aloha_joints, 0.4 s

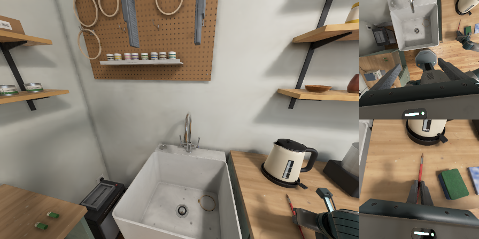R joints 101 71 -124 137 39 -69 -88, 535 -385 897, 55 -12 -83, -21 -98 0, 10. L joints 163 14 -122 65 -24 115 -134, 426 115 1521, 0 0 -100, 0 -100 0, 128. Torso joints 696. Head 13 22. Camera 144 19 1459, 90 20 -38, 22 -98 0
[2.850, 0.244, -2.130, 1.143, -0.420, 2.007, -2.345, 1.00, 1.766, 1.231, -2.158, 2.383, 0.677, -1.202, -1.537, 0.08, 0.696, 0.220, 0.383]

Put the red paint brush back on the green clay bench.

[2.848, 0.242, -2.130, 1.140, -0.420, 2.009, -2.345, 1.00, 1.763, 1.229, -2.158, 2.381, 0.676, -1.200, -1.534, 0.32, 0.696, 0.219, 0.383]
